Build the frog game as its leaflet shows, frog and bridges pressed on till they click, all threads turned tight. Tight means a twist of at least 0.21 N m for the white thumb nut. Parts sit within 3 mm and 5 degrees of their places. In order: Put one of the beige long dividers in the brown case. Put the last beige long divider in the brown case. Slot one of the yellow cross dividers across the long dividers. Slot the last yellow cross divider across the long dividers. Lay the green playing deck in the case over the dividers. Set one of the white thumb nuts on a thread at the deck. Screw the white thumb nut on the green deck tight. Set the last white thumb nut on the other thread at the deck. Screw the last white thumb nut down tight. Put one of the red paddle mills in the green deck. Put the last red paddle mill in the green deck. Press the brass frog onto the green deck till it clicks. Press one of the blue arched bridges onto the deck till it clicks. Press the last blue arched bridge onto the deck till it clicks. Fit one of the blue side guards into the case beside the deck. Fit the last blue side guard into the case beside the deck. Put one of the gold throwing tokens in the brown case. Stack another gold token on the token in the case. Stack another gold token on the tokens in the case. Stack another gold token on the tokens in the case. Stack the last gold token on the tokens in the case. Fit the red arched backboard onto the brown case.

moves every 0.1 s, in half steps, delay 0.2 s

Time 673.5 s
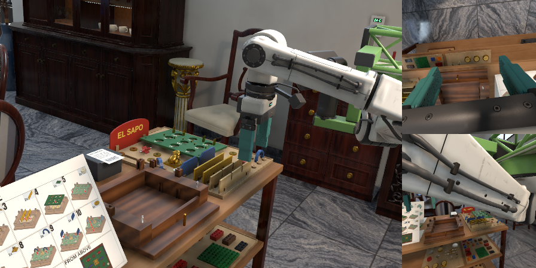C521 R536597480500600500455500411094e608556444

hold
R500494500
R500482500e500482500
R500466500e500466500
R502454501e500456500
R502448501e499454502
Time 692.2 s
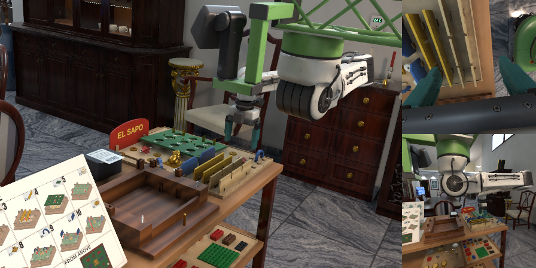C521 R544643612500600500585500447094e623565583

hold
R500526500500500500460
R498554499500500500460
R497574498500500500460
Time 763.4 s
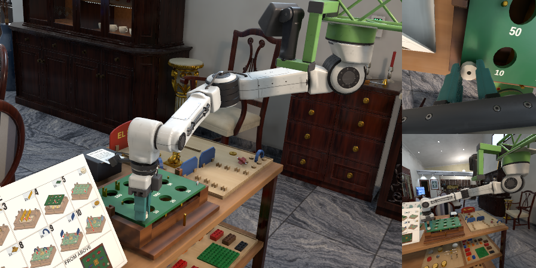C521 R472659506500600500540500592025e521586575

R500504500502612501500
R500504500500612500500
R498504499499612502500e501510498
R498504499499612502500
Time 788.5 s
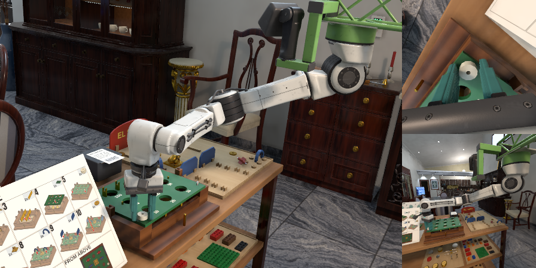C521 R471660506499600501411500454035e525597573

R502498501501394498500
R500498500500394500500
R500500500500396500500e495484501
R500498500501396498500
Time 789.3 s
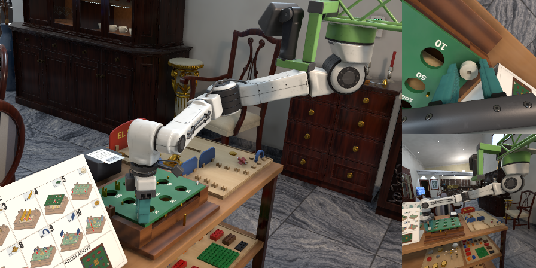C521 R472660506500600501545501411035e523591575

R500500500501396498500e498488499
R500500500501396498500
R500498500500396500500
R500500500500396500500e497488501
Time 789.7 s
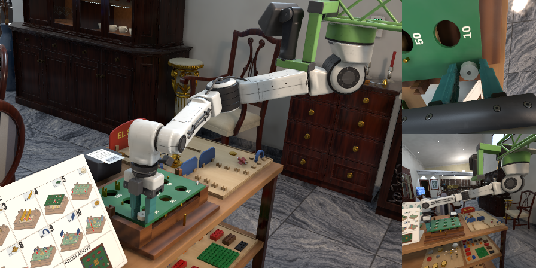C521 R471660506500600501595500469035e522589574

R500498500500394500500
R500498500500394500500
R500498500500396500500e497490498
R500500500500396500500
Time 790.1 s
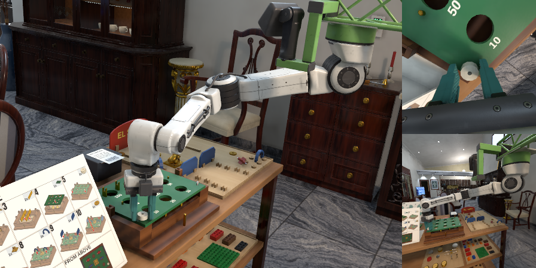C521 R472660506500600500589500546035e522587575

R502500501500396500500
R502500501501396498500e500490500
R500498500501394498500
R500498500500394500500
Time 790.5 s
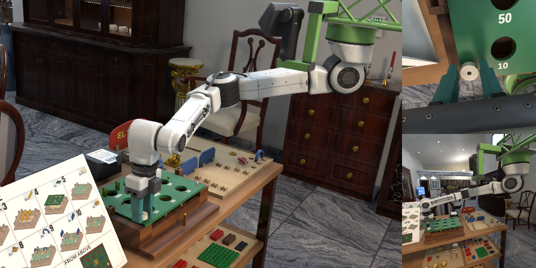C521 R472660506500600500531500595035e521585574

R500500500500396500500e501494503
R500500500500396500500
R500498500500418500500
R500500500500460500500
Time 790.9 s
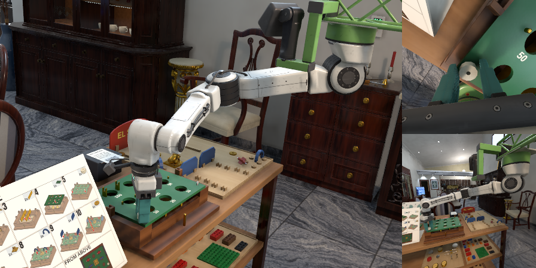C521 R471660506500600501454499589035e521584574

hold
hold
hold
R502498501500500500484
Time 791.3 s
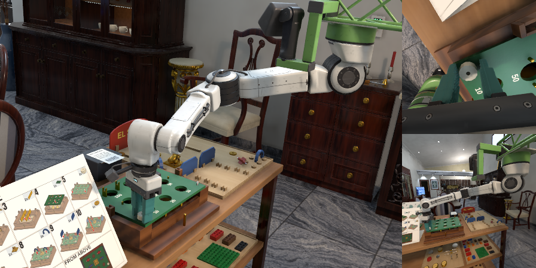C521 R471660506500600501432499573035e521584574

Re499494502
hold
hold
hold
hold
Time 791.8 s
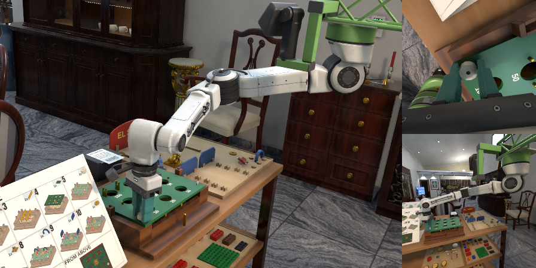C521 R472659506500600500432500573025e521583574

R499500502500524500493
R499500502500568500504e500502500
R499500502500598500500
R500500500500608500500
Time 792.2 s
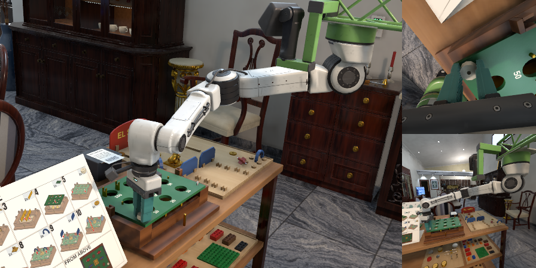C521 R472659506500600500450500587025e521584574

R500500500500608500500e502504501
R500500500499608502500
R499500502499608502500
R499500502500608500500e499506497
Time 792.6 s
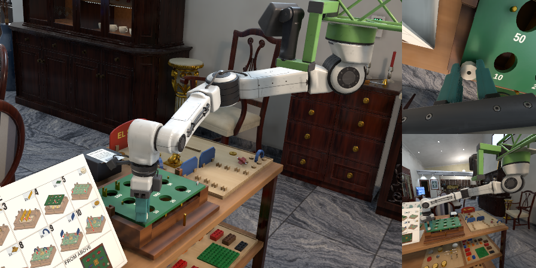C521 R472659506500600500528500596025e521585574

R499500502500608500500
R500500500500608500500
R500500500500608500500e502506501
R500500500500608500500
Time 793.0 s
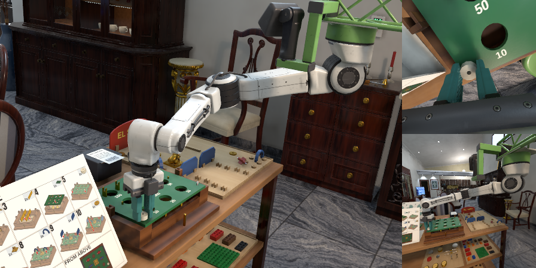C521 R472659506500600500589500546025e522587575

R499500502502608501500
R499500502502608501500e503508499
R499500502499608502500
R500500500499608502500
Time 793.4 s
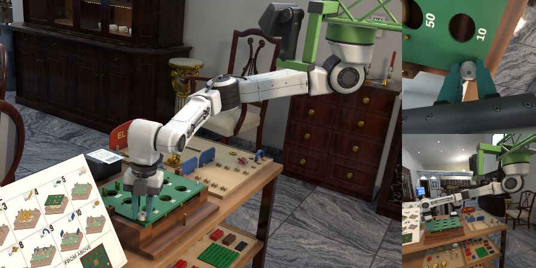C521 R472660506500600500595500468025e522589575

R500500500502592501500e504508498
R500500500502564501500
R499500502500544500500
R499500502500538500500
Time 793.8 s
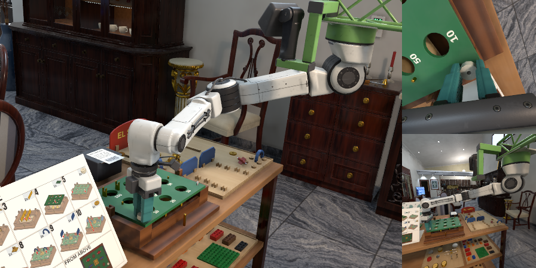C521 R472660506500600500555500417025e523591575

R499500502502536501500
R500500500500536500500
R500500500500538500500e500498500
R499500502502538501500
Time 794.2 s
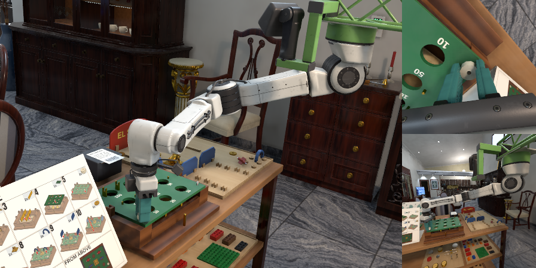C521 R472660506500600500530500405025e523592574

R499500502502536501500
R499498502500536500500
R499498502500538500500
R499498502502538501500
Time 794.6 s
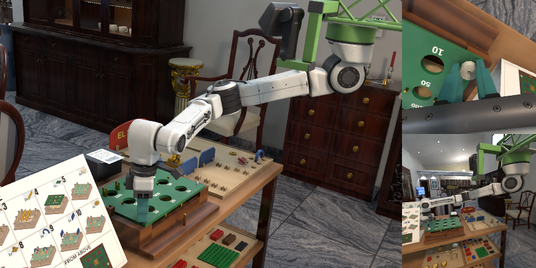C521 R472660506500600500503500400025e523593574

R498498499502538501500
R498498499500538500500
R499498502500532500500e499498502
R499498502501522503500
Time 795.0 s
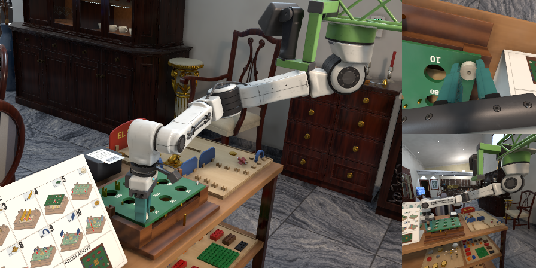C521 R472660506500600500475500403025e524594574

R499498502501516503500
R499498502500514500500
R499498502500514500500
R500498500500514500500
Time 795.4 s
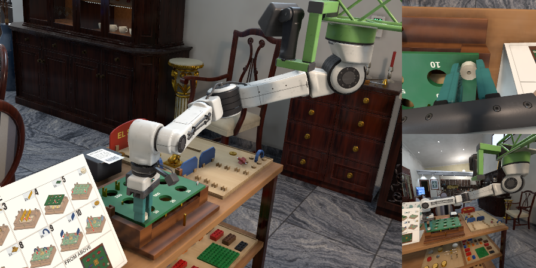C521 R472660506500600500463500407025e524594574

R500500500500498500500
hold
hold
hold
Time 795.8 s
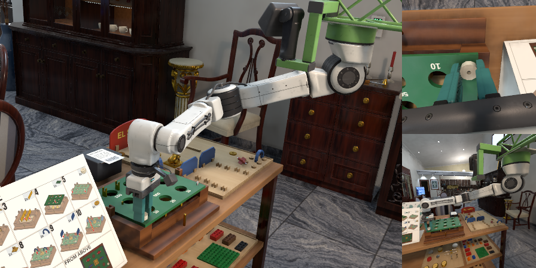C521 R472660506500600500461500408025e524595574

hold
R502500501500498500512
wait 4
R500498500
hold
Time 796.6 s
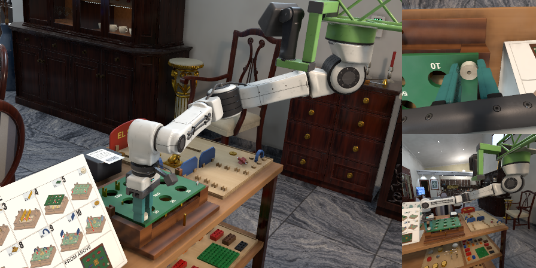C521 R472660506500600500461500408037e524595574

hold
hold
R502472501
R502448508
R504442533500502500500
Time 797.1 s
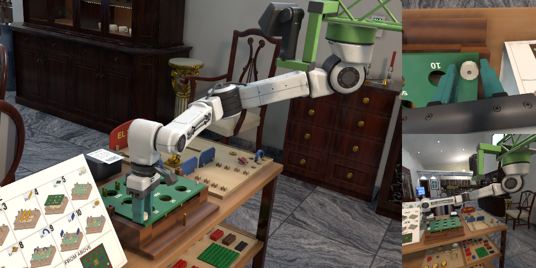C521 R472658506500600500462500408037e523594575

R511456562e493486572
R515468587500504500500e497494593
R517480600e507504603
R518490605501504498500e516510604
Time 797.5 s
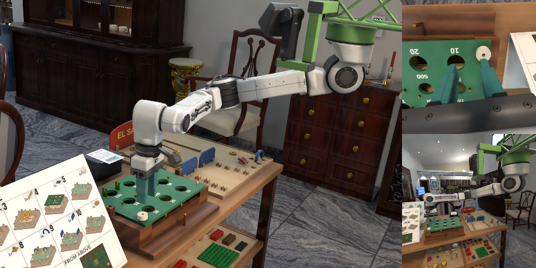C521 R474647518499600500460500408037e523591589

R519494608501504498500e523512601
R521496609501504498500e528510599
R519496608501504498500e533508595
R520498606501504498500e538506591
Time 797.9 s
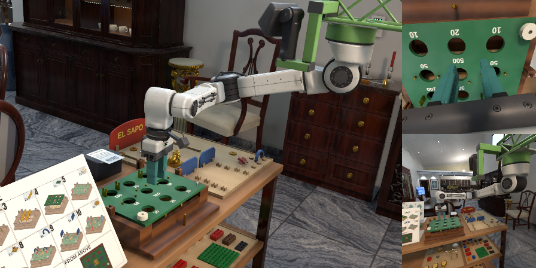C521 R478646541499600500458500409037e528593611

R520496606501504498500e543506587
R519496608500504500500e546504584
R517496607500504500500e551504580
R517498607501504498500e554502575
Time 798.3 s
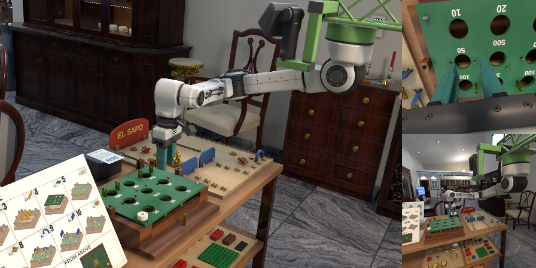C521 R483645564499600500455500411037e537594630

R520500606501504498500e556500571
R519502608500504500500e559502566
R517504607500504500500e562504561
R518510605501504498500e561506554
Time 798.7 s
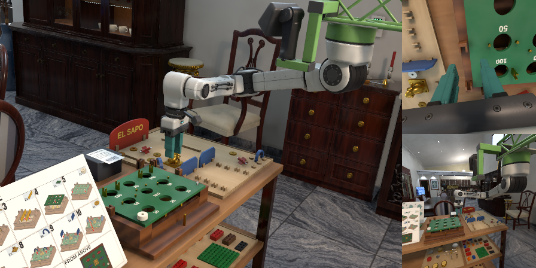C521 R488645587499600500452500412037e550595646

R519518603501504498500e562506549
R517526602500504500500e562506545
R517534600500504500500
R517546595500504500500
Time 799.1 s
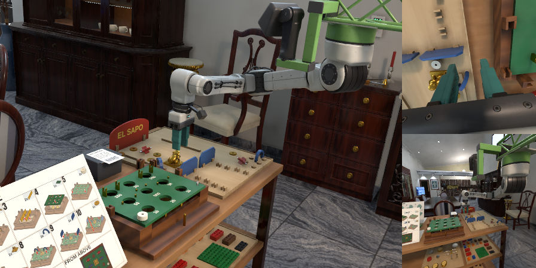C521 R492649610500600500450500414037e564596656

R514558584500504500500
R511572566e536524509
R507576543
R504564525502502501500
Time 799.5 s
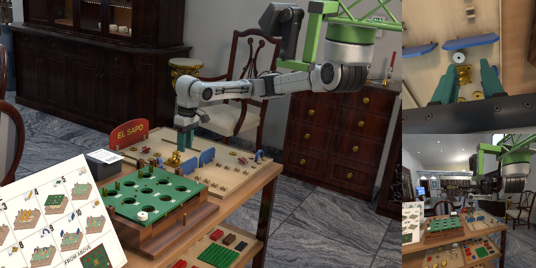C521 R496661628500600499448500415037e575602660

R503548511
R501526503
hold
hold
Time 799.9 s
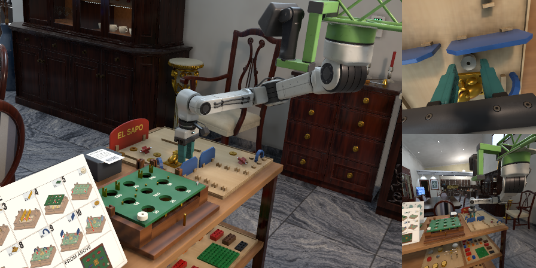C521 R496672631500600500447500415037e577607659

hold
R503512499
R504526500
R503528499
R501520498
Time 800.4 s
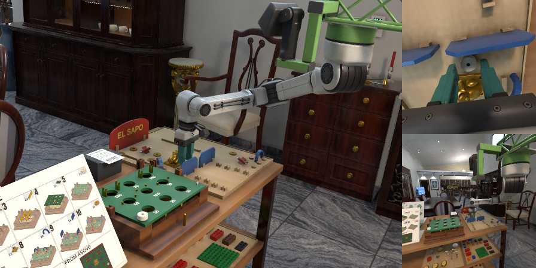C521 R497674631500600500447500415037e578608659

R501512498
hold
hold
R500498500500500500475
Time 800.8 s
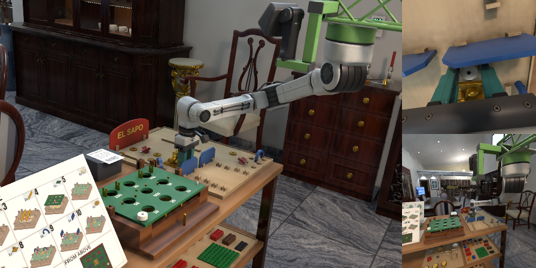C521 R497678631500600500447500415037e578610658

hold
hold
hold
hold
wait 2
